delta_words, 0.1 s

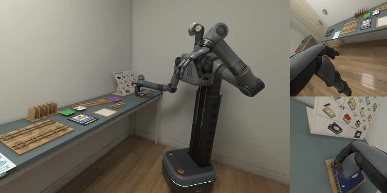R -83 423 1603, -1 100 -1, -29 1 96, 10, tips 17 33 123, 24 57 124, 6 62 124, -14 43 56. L 214 82 690, 0 100 0, 97 0 25, 96, tips 17 13 122, 29 -106 123, 6 -107 125, -18 -107 121. Base. Camera 1257, 1 27 96, 100 -3 0

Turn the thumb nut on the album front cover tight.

R right 1 down 2 cw 7 close 10t502524491i499489496m500486494r500499500 L right 1 away 1
